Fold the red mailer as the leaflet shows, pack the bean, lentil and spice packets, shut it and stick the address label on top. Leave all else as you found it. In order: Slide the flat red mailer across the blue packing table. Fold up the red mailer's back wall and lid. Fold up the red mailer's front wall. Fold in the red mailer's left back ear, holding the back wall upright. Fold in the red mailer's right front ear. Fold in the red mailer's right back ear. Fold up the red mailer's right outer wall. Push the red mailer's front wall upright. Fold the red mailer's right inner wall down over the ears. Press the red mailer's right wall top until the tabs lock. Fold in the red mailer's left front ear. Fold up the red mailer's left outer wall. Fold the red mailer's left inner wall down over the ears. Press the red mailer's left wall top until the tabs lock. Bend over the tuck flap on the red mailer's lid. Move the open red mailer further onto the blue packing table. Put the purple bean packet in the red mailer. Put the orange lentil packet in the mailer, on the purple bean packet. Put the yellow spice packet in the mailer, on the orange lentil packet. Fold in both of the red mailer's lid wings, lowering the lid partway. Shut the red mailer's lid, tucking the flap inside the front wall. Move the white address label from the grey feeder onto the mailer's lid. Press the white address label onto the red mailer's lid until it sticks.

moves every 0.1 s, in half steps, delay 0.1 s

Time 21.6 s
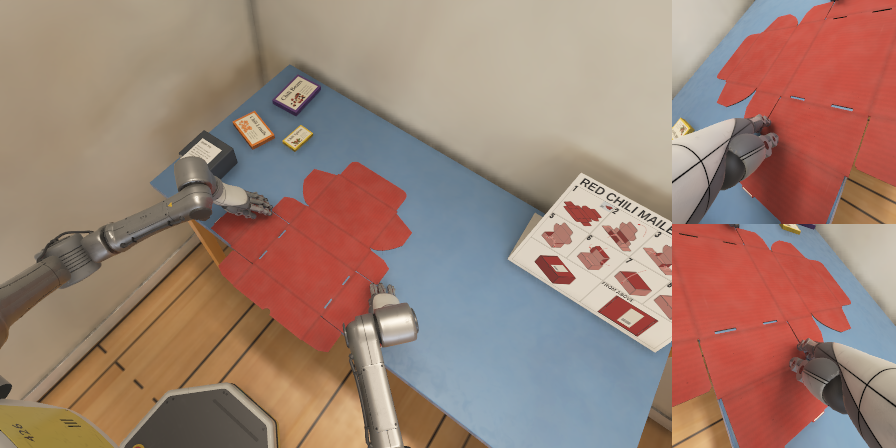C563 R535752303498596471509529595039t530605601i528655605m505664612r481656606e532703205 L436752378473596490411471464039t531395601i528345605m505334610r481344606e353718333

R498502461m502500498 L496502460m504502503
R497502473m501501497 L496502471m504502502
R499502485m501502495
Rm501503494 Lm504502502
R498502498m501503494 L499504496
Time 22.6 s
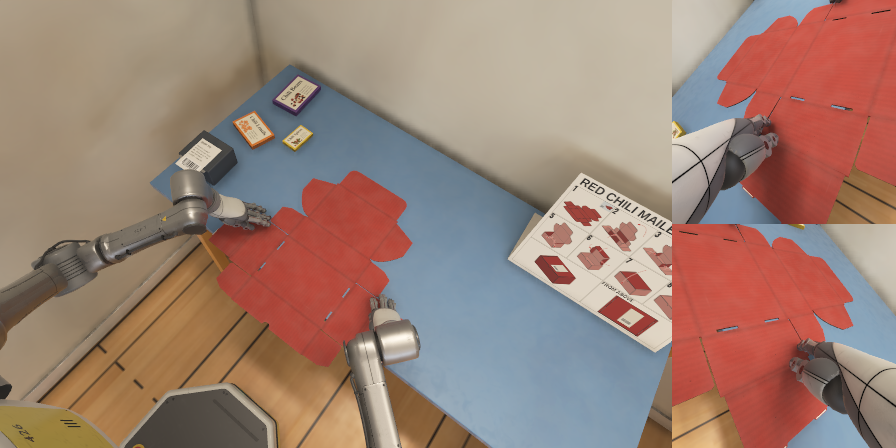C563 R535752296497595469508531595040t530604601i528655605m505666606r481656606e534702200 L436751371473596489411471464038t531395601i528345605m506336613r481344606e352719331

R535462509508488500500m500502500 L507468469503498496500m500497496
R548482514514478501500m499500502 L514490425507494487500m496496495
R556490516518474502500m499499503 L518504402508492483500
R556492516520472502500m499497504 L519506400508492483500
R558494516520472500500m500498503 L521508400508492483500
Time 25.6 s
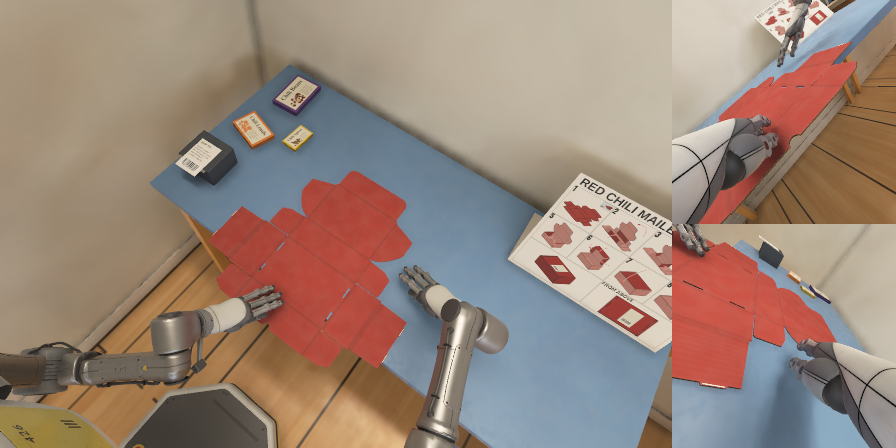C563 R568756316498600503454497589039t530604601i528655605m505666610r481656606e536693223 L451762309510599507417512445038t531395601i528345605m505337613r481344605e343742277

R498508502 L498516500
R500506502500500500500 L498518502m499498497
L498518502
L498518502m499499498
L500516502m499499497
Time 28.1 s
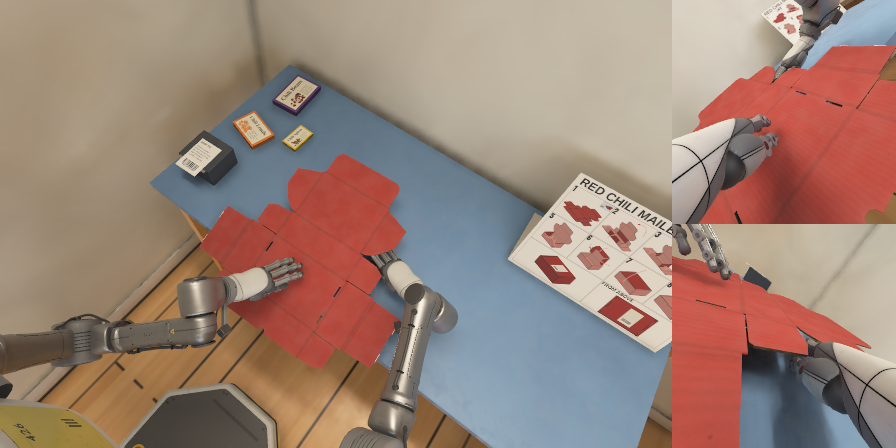C563 R544764341486595526456470585039t530604601i529654605m505665610r481656606e523703234 L465755328510599506417511445039t531395601i528345605m505334610r481344605e359739294

Ri500499501 L498538500e491502492
Ri500499501 L496542499
Ri500501500 L498544502
Ri500501500 L498546502m500502503
Ri500502498 L496536499
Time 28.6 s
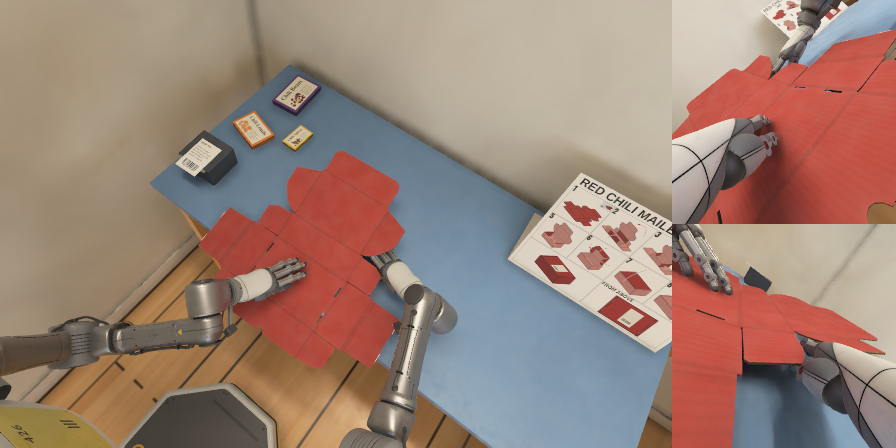C563 R544764340486596526456471585039t530604601i529654607m505665610r481656606e523703234 L466764329513599509418516445038t532392596i528344603m504330604r481341603e356740291

Lt499503504m500504506r500503503
R500496502502500500500i500502497 Lt498506508i501502503m500506507r500504505
L498518500t498508509m501508510
Ri500503496 Lt498508510i501503503m501509511
Rt500500499i500504495 Lt498507508i501501501m501508510r500505506
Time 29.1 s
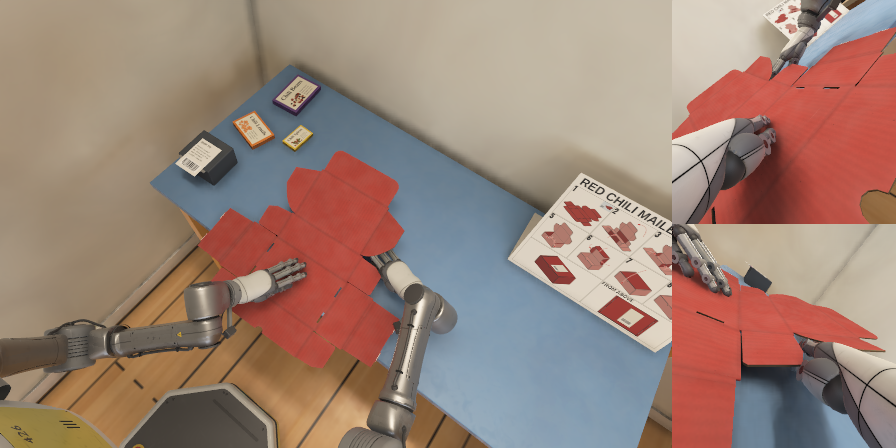C563 R544764340486595526456470585039t530604601i529653607m505665610r481656606e523703234 L466765329515598510418518446038t532391595i529344603m504330605r481341603e355740290

Ri500505495 Lt497509511i501501501m501509511
R496490491504494503500i500504495 Lt497509511i501503503r500505506
R489480475509480506500t500500501 Lm501509511
R480474469511472506500 Lm501509510r500505505
R472476476509472506500t500501500e510488500 Lt497510512r500504504
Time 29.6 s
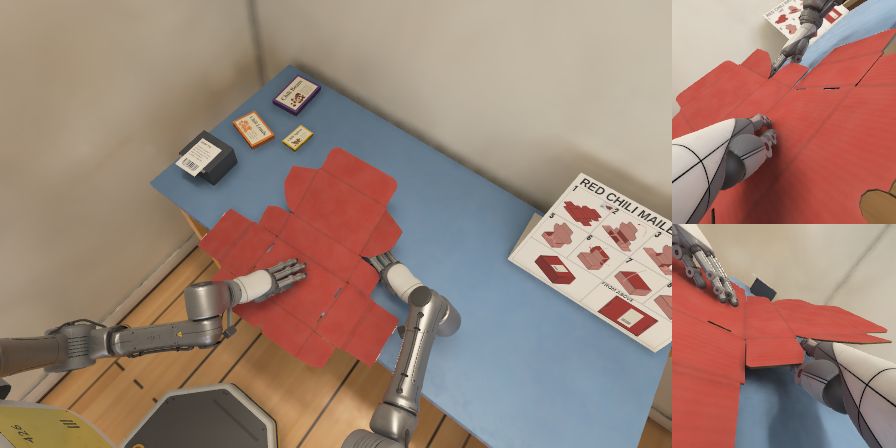C563 R542761337480594529447465577040t530604602i527656603m505665610r481656606e524703232 L466765329515598509418518446036t532392596i529346605m504332608r481344606e355740290

R470478488503478507500i503502498 Li500502502
R468480497494484509500t500499500 Lt497511513i499501502m502509509r500503503
R462480504490486510500t500501499i504501498 Lm502510510
R462480506489486512500t500499500i505503496 Lt497512514i499500501m502510510
R458480507488484510500i505503496 Lt496514515m502510510r501502502
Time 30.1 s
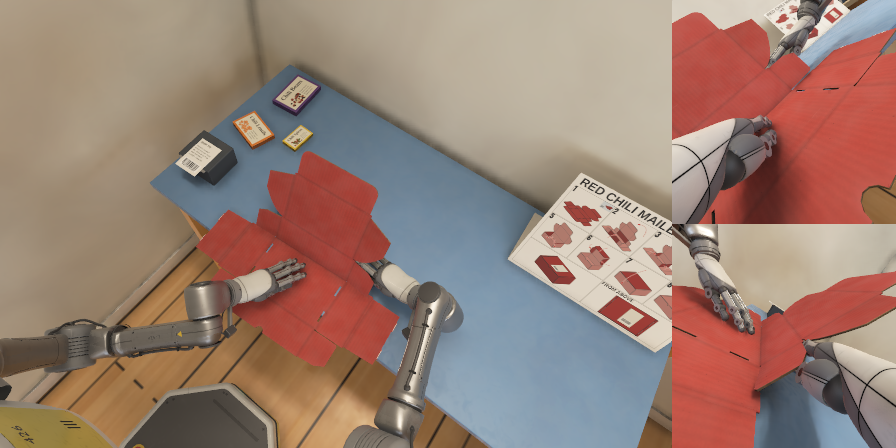C563 R534756335467592522439462570040t530605601i527655604m505665610r481656606e525699236 L466764330515598510419518445036t531392597i528346606m503334610r480345607e355741290

R450480514485480505500t500501500i505502497 Lt496515516i500502501m504510510
R447482511485480501500t500499501i504502497 Li500500499
R451490500489486496500t500499502i502501499 Lt496515516i500498497
R453496490494492489500t500501499i499498502 Lr501500500
R460498486497496483500i497497504 Lm504508508
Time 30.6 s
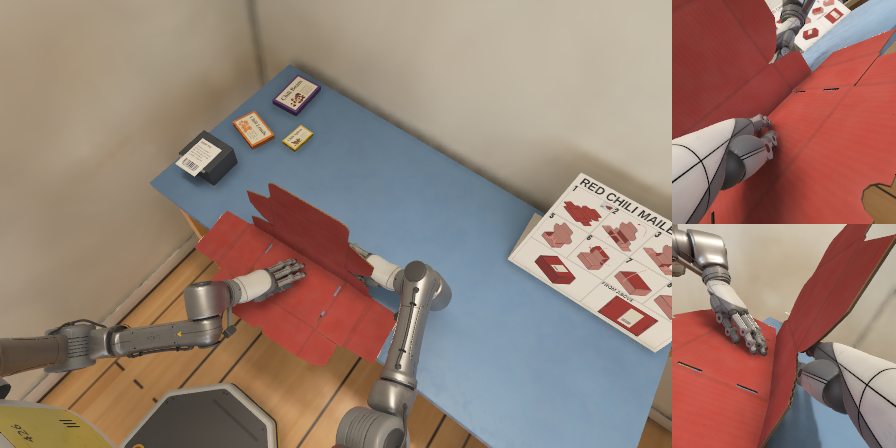C563 R521753335466594508430469564043t530603603i532658601m505665610r481656606e524698240 L466764329515598509418518445037t531393597i528345605m504335611r481346608e355741290

R470500488499498484500t501503497i497497504 Lt496517518r501499499
Ri498500500 Lt495519519
R495502497i499500500 Lm504507508r500498498
Rt500501498 Lt496514516m504507507
Rt500500499i500500499 Lt497512515
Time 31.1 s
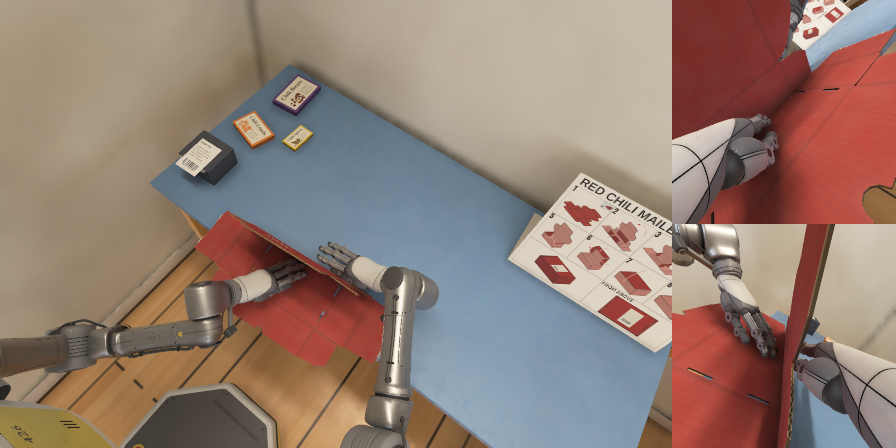C563 R518753334472596507428474564038t531605600i528653608m505665610r481656606e525700236 L466764329515598509418518445039t531395597i528345604m504335611r481344606e356741290

R480504498503496495500i500500499 Lt497510513
R448508495511492488500t500501500i500500499 Lt497510512m504507507
R440512494513492486500t500499502i501504495 Lt497512514
R463512492508496491500t500500501e497516477 Lt497511514m505507507
R485510493505498495500 Lt498508511
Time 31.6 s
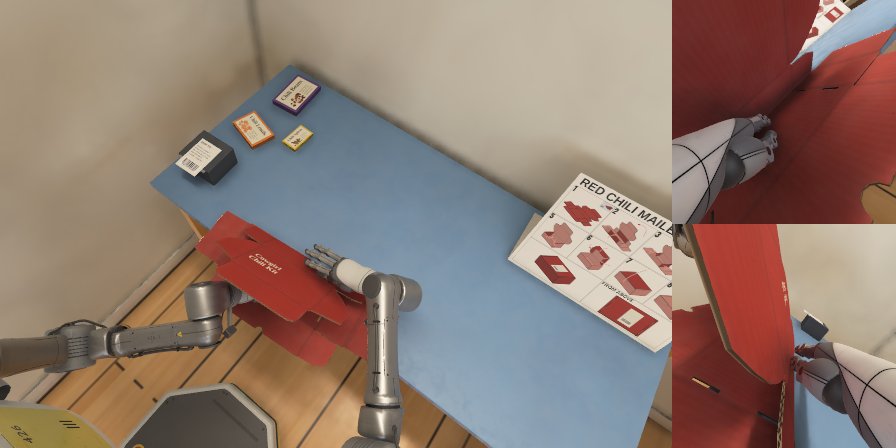C563 R509754333479597513423476559036t531606599i529651609m505665610r481656606e524705230 L466765329515598509418517445037t531393596i528345604m504334610r481344606e356741290

R493508492505500497500t500499502 Lt497509512
R493508492t500499502 Lt498507508
Rt499497503i500499500 Lt498506508m504507508
R502502500496496501500t499497504i500503496 Lt498506508
R516492513488492508500t499497503
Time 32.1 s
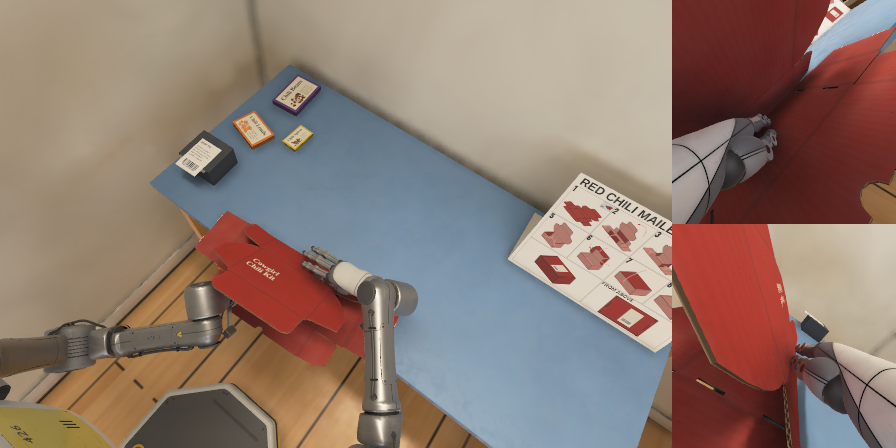C563 R509755333479597514424475559034t531607598i528650611m505665610r481656606e524705229 L466765329515598509418517445036t532392595i528345604m505333609r481344605e355741290

R532486523487494512500t499496505 Lt498505507m504509509
R548488526493498513500t499497504 Lm504509510
R555496522500502512500t499497504 Lt499505506r499500500
R559504519503506507500 Lt499504506m504509510
R554512517502510500500t499498502i500499500 Lm504509509
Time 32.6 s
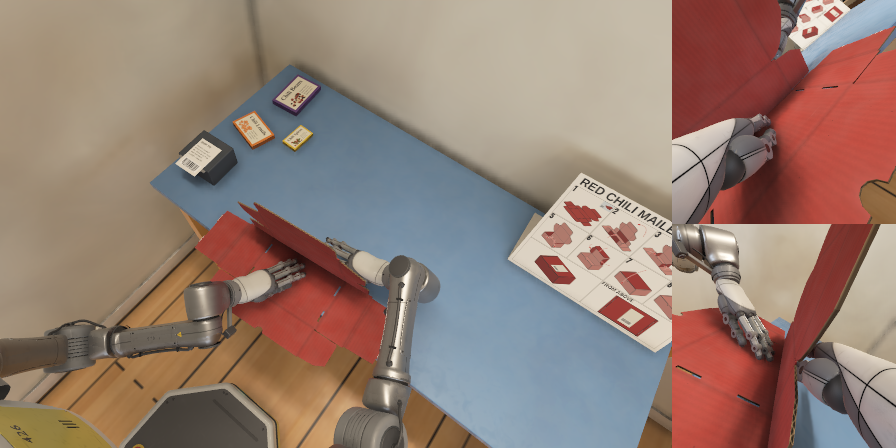C563 R521753339467594509426469560040t530603603i528652609m505665610r481656606e522695246 L466765329515598509418518445036t532392595i528345604m505333609r481343605e355741290

R548516514503510496500i500503496
R535514509503508496500t500500499 Lt499503505
Rt501502498 Lm504510511
R502500500t501503497i501504495 Lm504511511
R500500498
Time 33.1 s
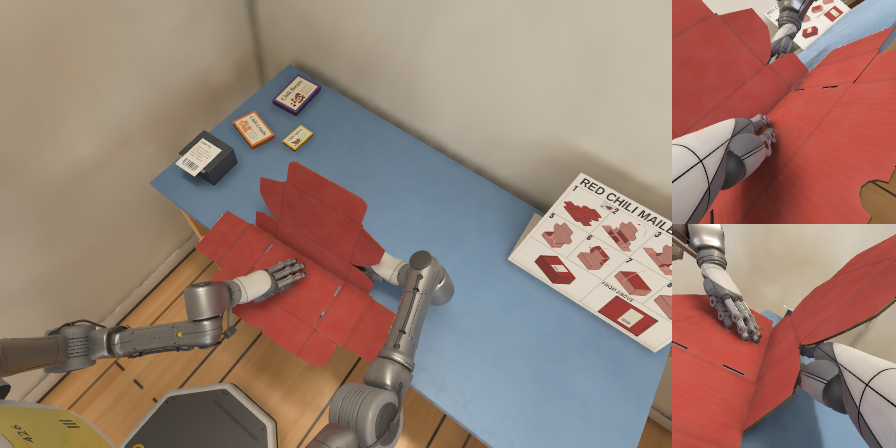C563 R528756341469594512430468564039t530603603i528652609m505665610r481656606e520690252 L466765329515598509418517445035t532390594i528345604m505333609r481343605e355741290

Lt499505506r501500501
Ri500499500 Lm504511512
Ri500503496 Lt498506507
R509500496501502496500 L495516495494500511500t499505506m504512512r500499499
R528500492504504491500 L487516493494498511500m504511512r499500500
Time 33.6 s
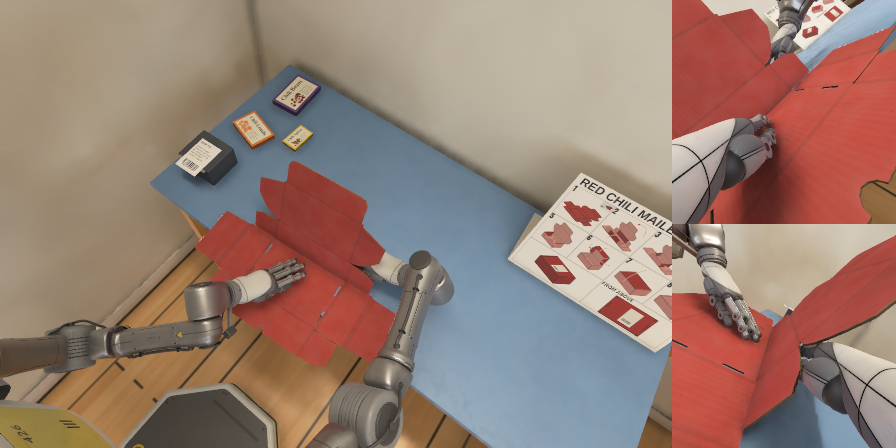C563 R529756341470595512429469564037t531605601i528651609m505665610r481656606e520691252 L466765329515598510419517445036t532391594i528345604m505333609r481343605e355741289

R544500487507504487500 L479516492494496511500t499504506r499499499
R548500485509504486500 L476516489494494509500t499504506m502512513
R551496480505506487500i500499500 L473514490494494509500t499504506i500501501m500515514r500501501
R558488467495508487500i501503496 L473514490494494509500t499504506r500501500
R566482459489510485500 L478510496r500501501
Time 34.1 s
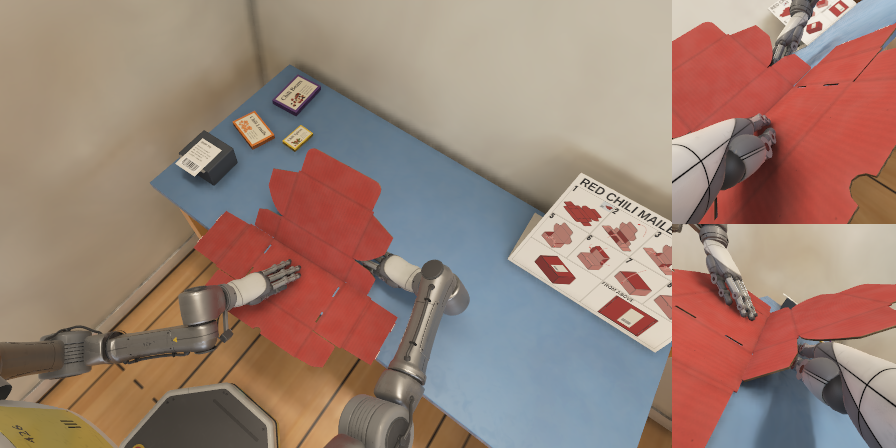C563 R544756337482597516429476567037t531605601i528650611m505665610r481656606e526690245 L461765327514599510421517441036t532391594i529345604m510333608r481343605e353741286

R568480457486510487500 L491502504m498514514r500500499
R561474453486508487500i500504495e530476472 L500496510m497514514r500501500
R551462449486506487500e536480452 L501492515r500499498
R544454444486506487500e538482447 L498484508t499502503r499497496
R542450443486504487500 L495472497m495508507
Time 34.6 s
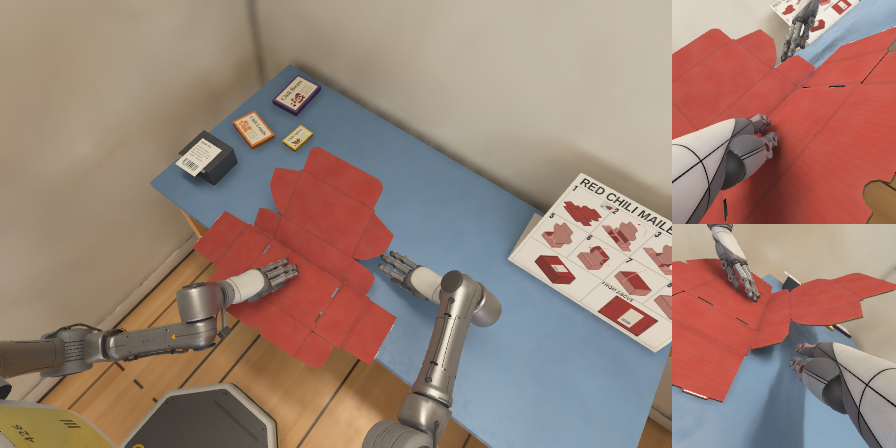C563 R561748323496600505433494574038t531605601i528652608m505665610r481656606e535686233 L461762329512599509421515440035t531395600i529345604m509341617r481347609e354741288

R517448450489502492500i500499500 L470468488m494506506
R469444461495496497500i501503496 L434478482497502504500m495498499
R435440470498492500500 L410490479500504502500m498491492
R426438472500490500500 L404494480500504500500m501491491
R428440475500490502500i500504495 L407494493m502492491e409482493
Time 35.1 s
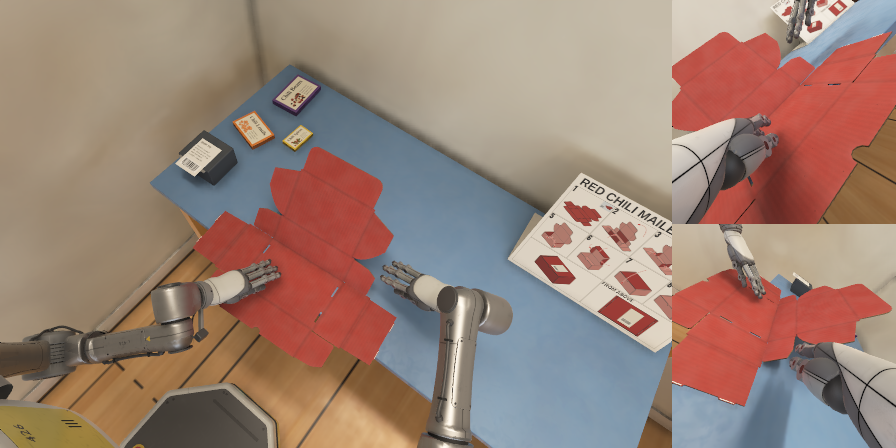C563 R554733312501600500430501571038t531605601i529652609m505665610r481656606e541684216 L444757324510599508420513442037t530396601i529345604m504339615r481346608e339740284

R430442475500490502500 L414496513500502500500
R444456482500492502500i500499500 L417500526500504502500
R471478492i500503496 L419500528
L419498528500502500500
R498500500 L421498528500502498500
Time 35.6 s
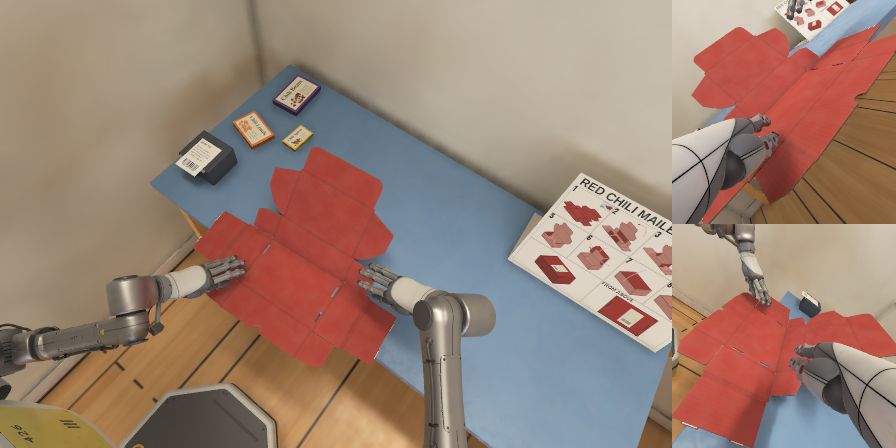C563 R543724309501600500426501567037t531605601i528651609m505665610r481656606e543683210 L422756330511599507418513444039t530395601i529345604m505335610r481346608e315731285

L421498528
L421498528500502500500
Ri500499500 L436498521500502500500
Ri501503496 L469498510
hold
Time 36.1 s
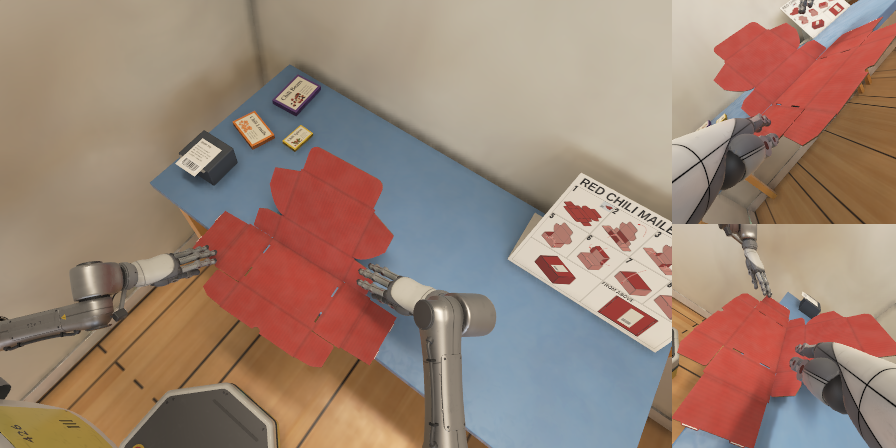C563 R543724309500600500426500567037t531605601i528650611m505665610r481656606e543683211 L405756336512599507417514445039t530396601i529345604m505335610r481346608e298719285

hold
hold
hold
Ri500503496
R498498500i500499500 L496500499
R500500500i500503496
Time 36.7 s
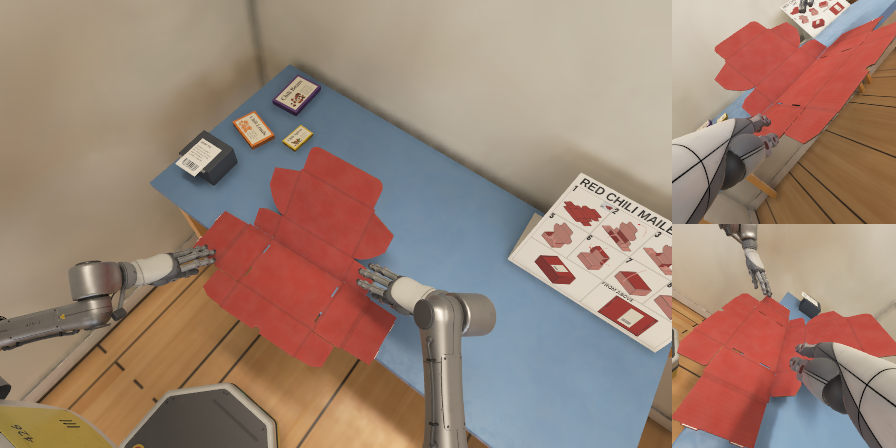C563 R543724309500600500426500567037t531605601i529651609m505665610r481656606e543683211 L405756336511599507417514445039t530396601i529345604m505335610r481346608e298719285

L496498497
L498498498
hold
Ri500503496
Rt497490510i500498502m500498502
Rt491460529i499485513m501486512r501494506
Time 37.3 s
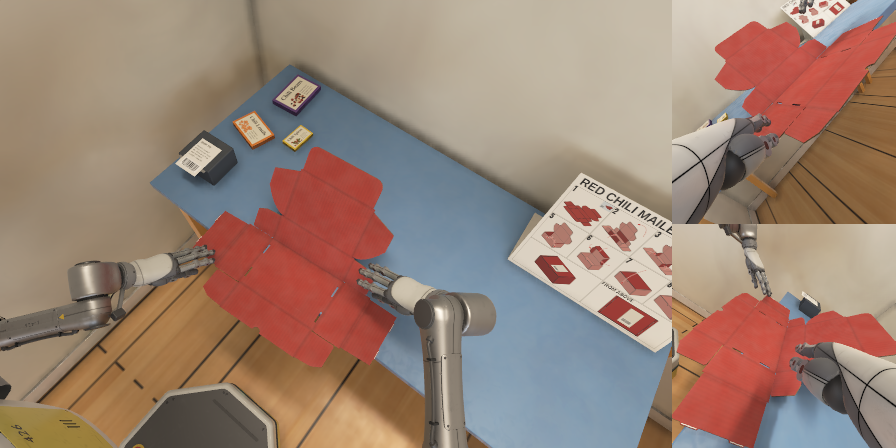C563 R543724309500600500426500567038t530603603i528651610m505665611r481656606e543684211 L405756336511599507417514445039t530396601i529345604m505335610r481346608e298719285

Rt484423536i497472521m501467521r504481516
Rt482401523i497470519m501463520r506473519
Ri498477512m501464513r506472517
Rt493455496i499488505m501477505r504481509
Rt497481496r502484506
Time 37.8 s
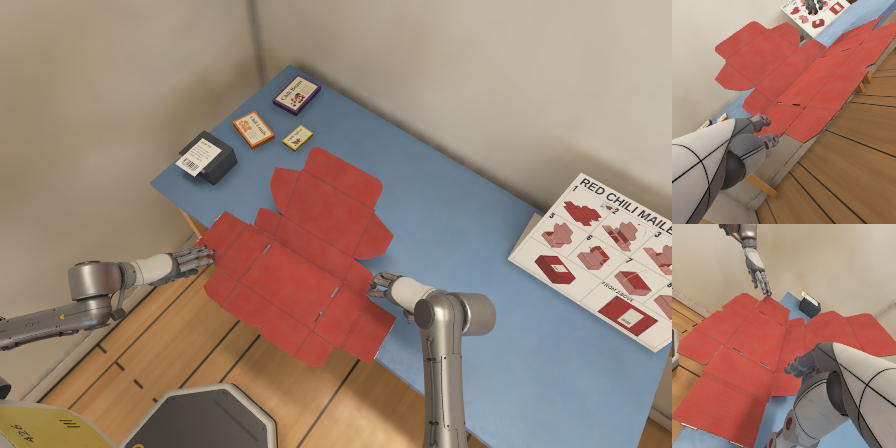C563 R543724309500600500426500567101t510498635i525613634m507617635r488623628e543684211 L405756336511599507417514445039t530396601i529345604m505335610r481346608e298719285

Rm500496500
R492500500t500501500i500496501m500498500r500492502 L493502492500500498500
R465510511505500497500t501506501i500493501m500495500r500493501 L472520468503498495500
R438522522509498494500t501509501i500490501m500491500r500491500 L449538442508496491500
R423528525512496492500t502510500i500490500m500489500r500490500 L435546427508496489500r500497496
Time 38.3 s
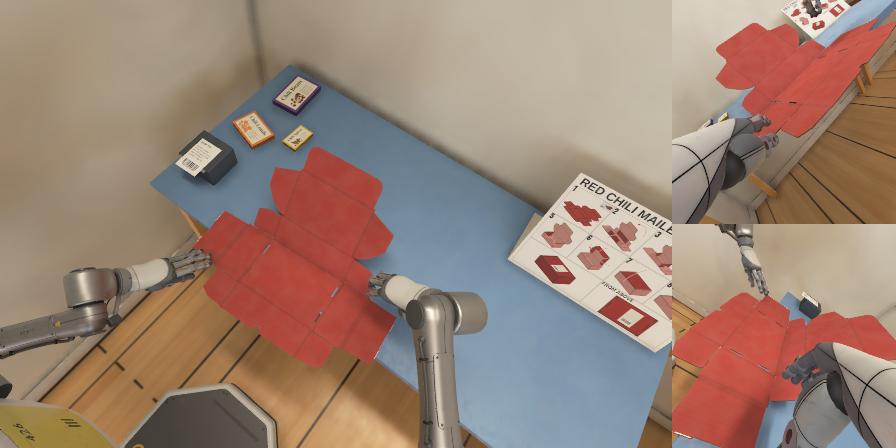C563 R537727312502600503426500567094t510497634i525605636m507608635r489608632e542687211 L400760330515598510419518444039t530396601i529345604m505335610r481346608e293718272

R421528526512496492500t501509500i500491500m500489500r500489500 L441548422509496488500
R422530529512498492500t500504500i500499500m500499500r500494500 L475546425506496491500
R424530531512498492500t501520500i500490500m500494500r500496500 L507544426503496495500
R422536539t500501500i500499500m500498500r500499500 L526544426503496496500
R418540548t500507500i500497500m500496500r500499500 L532540427503496496500
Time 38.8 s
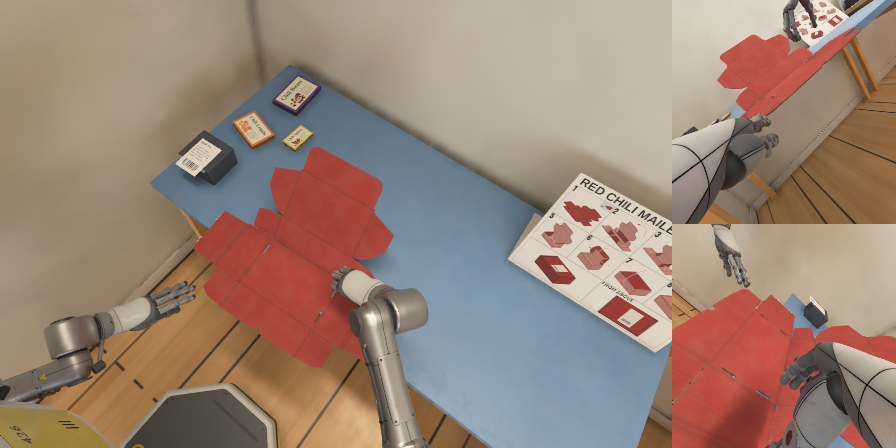C563 R516736321508599512424498565065t513514635i525593636m507597635r489598631e535697215 L396772310521596516422527443039t530396601i529345604m505335610r481346609e296716238

R417538554t499491499i500504499r500499500 L553526433500496498500
R415538554t499495499 L576514440500496500500
R415540554 L590506443500494500500e590530443
R422540549 L588504449e571528474
R451534529502500498500 L569506482e537534526
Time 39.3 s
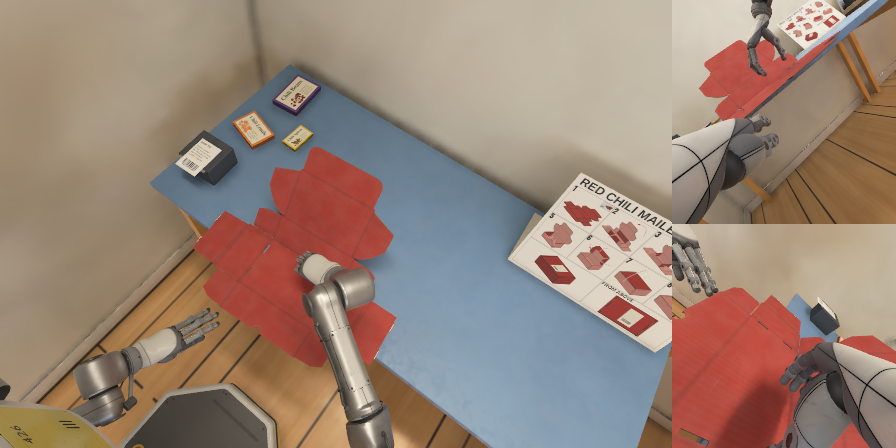C563 R494747335508599512424498565075t511506634i525597635m507596635r489597631e523706230 L416777294521596518425527440039t530396601i529345604m505335610r481346609e317723221

R482526508 L550506517498504500500e512540570
R498522500 L540506533498508500500e510540582
R500524498 L540506535500508498500e515534573
R498524498 L540504535500506498500e521530566
R500522498 L536504532500506500500e523526558
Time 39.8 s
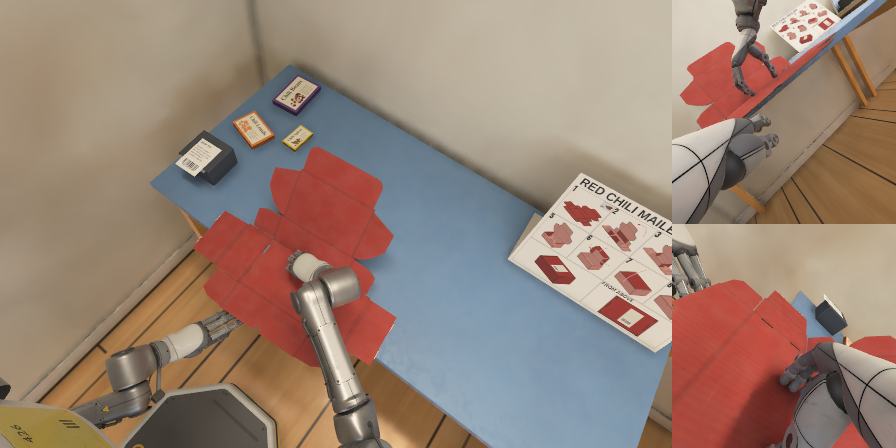C563 R491753336508599514424498565075t511505634i525596635m507596635r489597631e520708230 L429779302522596516422527443039t530396601i529345604m505335610r481346609e322732239

R505524503500502500500 L523502519
R511524508498506500500
R516524512498508500500i500501501 L502500502
R519524514498508500500t500501501i499501501
R520524512t500501501
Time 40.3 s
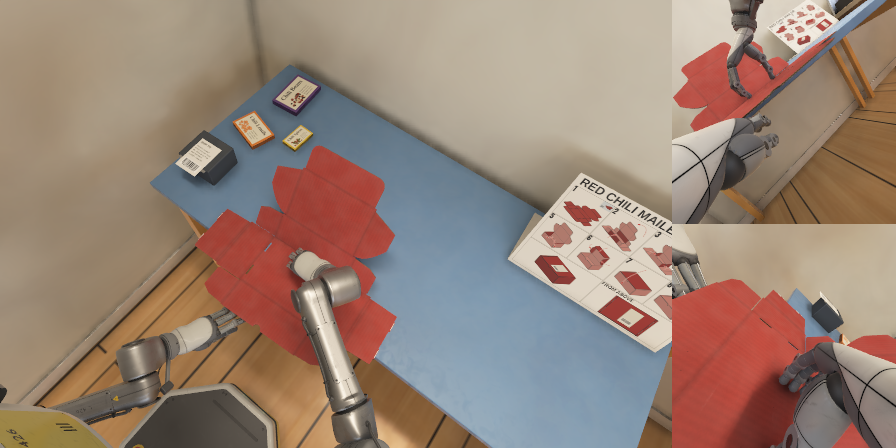C563 R493753339508599513427497568075t511505633i526596635m507596635r489597631e520708232 L431779304522596516421527445039t530396601i529345604m505335610r481346609e324734243

R518524512498506498500i498501501
R515524507500506498500
hold
Ri498500500
hold
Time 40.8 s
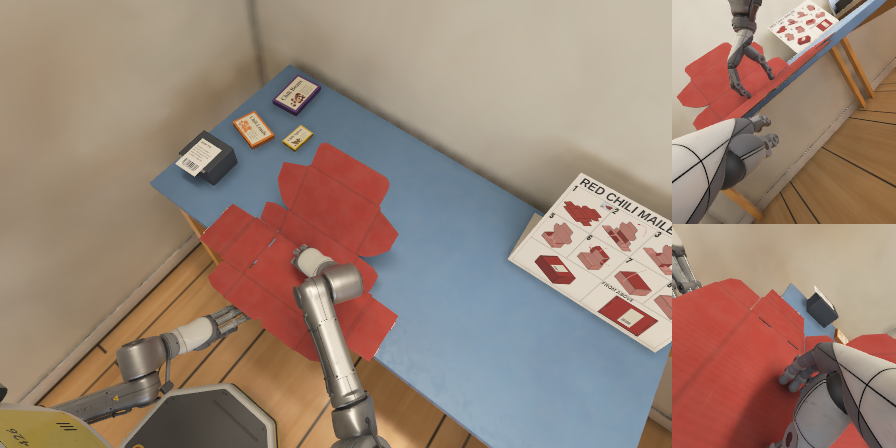C563 R494753340509599513429497570074t511506634i525597636m507596635r489597631e519708233 L431779304522596516421528445039t530396601i529345604m505335610r481346609e324734243

Rt500499500i497500500
Ri498499500
Rt500499500 L504500503
hold
Rt500499500
hold
Rt500498500i499498500
hold
L500490498
L499472494500498500500
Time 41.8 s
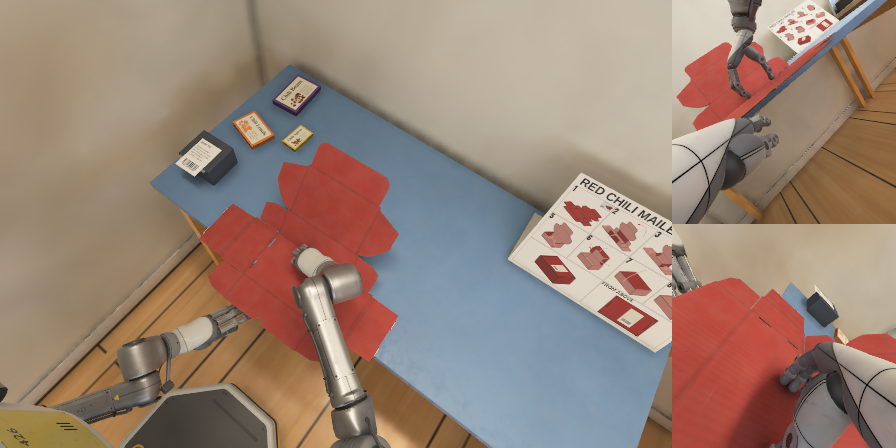C563 R494753340509599513429498570075t511506634i525597635m507596635r489597631e519708233 L432779304522596516421527445039t530396601i529345604m505335610r481346609e324734243

L497460487500496500500
L497454485500496500500
Ri499497501 L501448494m500500501
L509438508
L518434522m499497497
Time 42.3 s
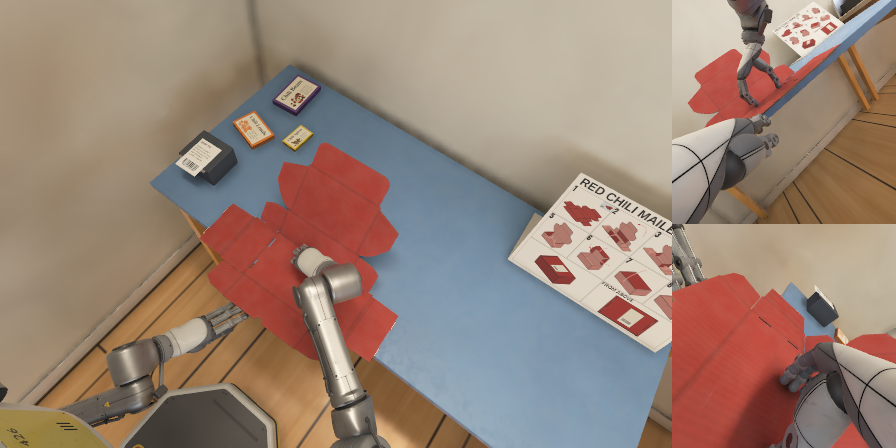C563 R494753340509599513429497570075t511506634i524597635m507596635r489597631e519708233 L431767302522596516423527443037t530396601i529345604m505338615r481346609e324734241

L524440532m499497496
Ri500497500 L531452539500500500500m500496496r500497496e534524564
Ri501497500 L535460546500500502500m500494494r500496494e537524587
L538474553500500502500m501494493r500495493e539520596
L542488556497500504500m500490487r500495493e544516585
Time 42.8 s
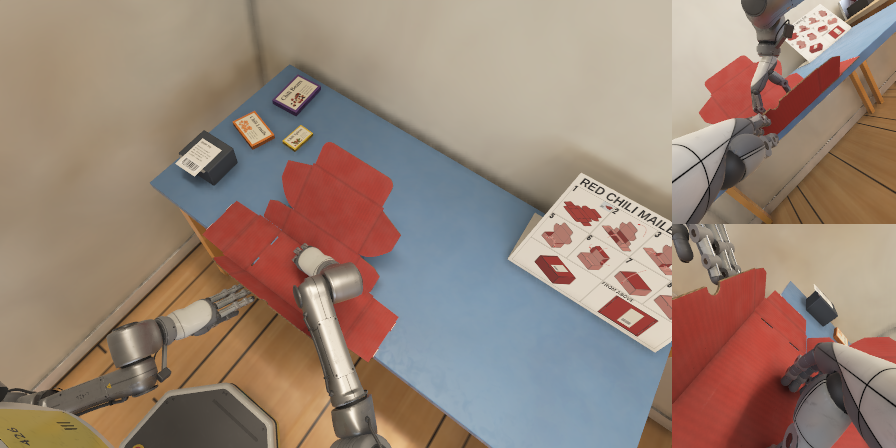C563 R495753341510599513429498571075t511505634i522597635m507596635r489597631e519708233 L438754311521597515423526442037t530396601i529345604m505340617r481347610e333740260

L536500551497500504500m500491489r500497495e542512564
Rt500499501i503497501 L527506536497500504500m499492489
L519508526497500505500m498494491
Ri504497501 L515510524496500507500m498499498
Ri503499500 L512510519m498500499
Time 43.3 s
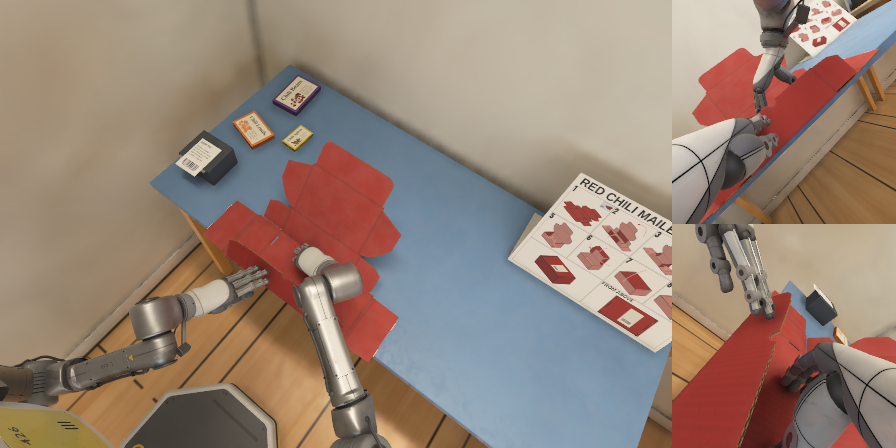C563 R495753341510599513430498571075t511506634i523597636m507596635r489597631e519708233 L445755321517598512422521442040t530396601i529345604m506333609r481346609e341742272

Rt500505500i502497500m500498500 Lm498497493
Rt500513499i501493500m500496499 L494498491500498500500m497500498
Rt501520498i501489500m500494499 L478486469503498495500m497498495
Rt501517499i501489500m500497499 L465486452506500493500m498498496
Rt500512500i501491501m500500501 L458496444503500495500
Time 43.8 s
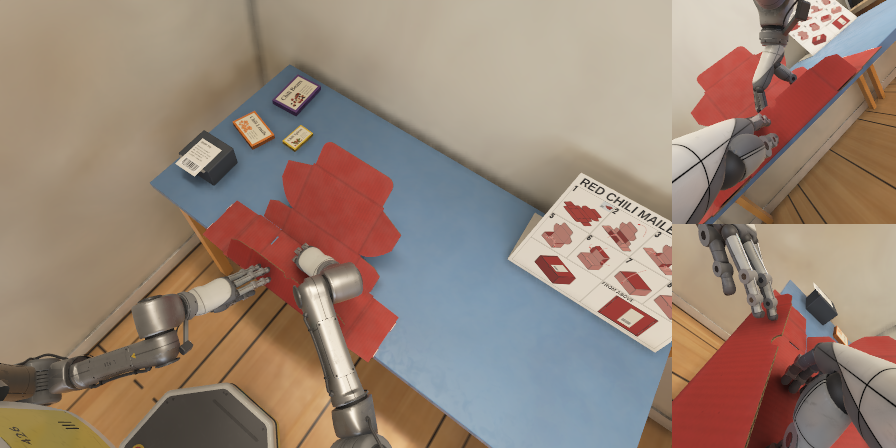C563 R495753341510599513430498571071t512508634i523598635m507592635r489597631e519708233 L443753318519597514422524442040t530396601i529345604m504333606r481346609e337741266

Rt500507501i501493501m500503501 L462510447501500496500m499498498
Rt500504500i501495500 L469520455501500496500
Rt500503500i501497500m500502500 L461528480502502498500m501502504
Rt500502500m500502500 L442530514500508500500
Rt500501501i501498501 L427530538498514502500m502503505
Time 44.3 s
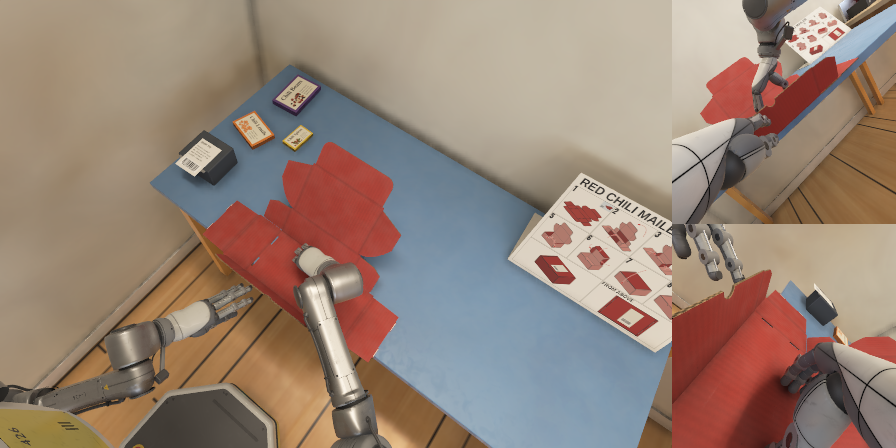C563 R495753341510599513429498571071t512508634i523596635m507594635r489597631e519708233 L432758308522596516422528444041t530396601i529345604m504331605r481346609e321735256

L421528545498514502500m501502504
Rt500500501i502499501 L425520546497512504500
Rt500501500i502500500 L433506547497508505500e424448572
Rm500501500 L438496550496506507500m500499499e435446574
L440494551496506507500
